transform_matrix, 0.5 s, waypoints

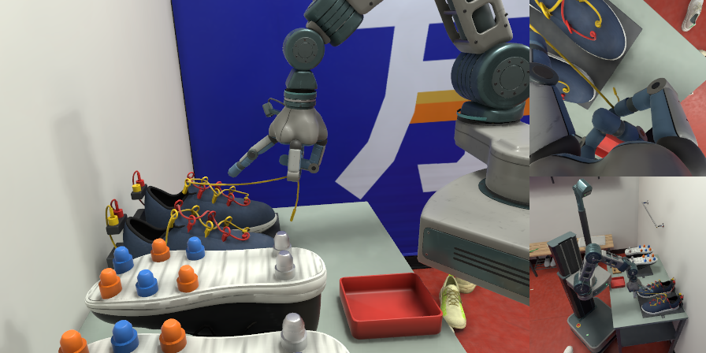R 424 176 132, 8 6 -100, -76 -64 -10, 83, tips 0 -126 136, 7 0 129, 0 -24 98, -7 0 130. Base. Camera -122 708 433, 72 -60 -34, -66 -75 -7
matrix: 0.643 -0.762 0.076 0.424 -0.766 -0.640 0.058 0.176 0.005 -0.095 -0.995 0.132; gripper: 0.083; thumb: 0.000 -0.126 0.136; index: 0.007 0.000 0.129; middle: 0.000 -0.024 0.098; ring: -0.007 0.000 0.130
base: 0.000 0.000 0.000

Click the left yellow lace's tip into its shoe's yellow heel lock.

matrix: 0.670 -0.737 0.087 0.423 -0.742 -0.665 0.081 0.174 -0.002 -0.118 -0.993 0.093; gripper: 0.084; thumb: 0.000 -0.125 0.136; index: -0.001 0.000 0.123; ring: 0.000 0.000 0.123
